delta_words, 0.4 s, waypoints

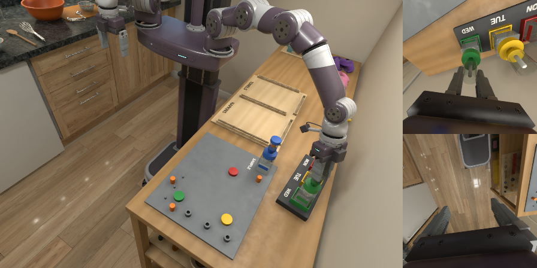R -292 445 898, 0 100 0, 85 0 -52, 94. L 446 588 461, 11 96 -26, 92 0 40, 30. Base. Camera 1641, 7 69 72, 99 -10 0

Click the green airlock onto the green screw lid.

R tipaway 0 L down 2 away 1 tipaway 0 open 12 B500501500
